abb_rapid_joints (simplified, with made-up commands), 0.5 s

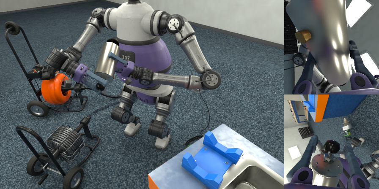R joints 60 3 -44 73 -91 87 55, 502 95 154, -28 74 -61, -12 -66 -74, 76. L joints 19 45 -59 130 -114 -28 88, 382 47 214, 51 -69 52, 13 66 74, 91. Torso joints 144. Camera 955 587 575, -68 -43 -59, -50 87 -5
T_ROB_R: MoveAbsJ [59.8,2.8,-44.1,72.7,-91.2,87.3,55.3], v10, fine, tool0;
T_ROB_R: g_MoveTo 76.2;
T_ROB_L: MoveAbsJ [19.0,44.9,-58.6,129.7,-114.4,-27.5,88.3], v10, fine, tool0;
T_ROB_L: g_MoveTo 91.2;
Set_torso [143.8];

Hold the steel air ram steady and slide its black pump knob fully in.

T_ROB_R: MoveAbsJ [60.8,4.3,-43.1,73.3,-89.9,88.9,55.6], v40, fine, tool0;
T_ROB_R: g_MoveTo 100.0;
T_ROB_L: MoveAbsJ [19.1,44.7,-58.3,130.0,-114.2,-27.3,87.9], v20, fine, tool0;
T_ROB_L: g_MoveTo 81.5;
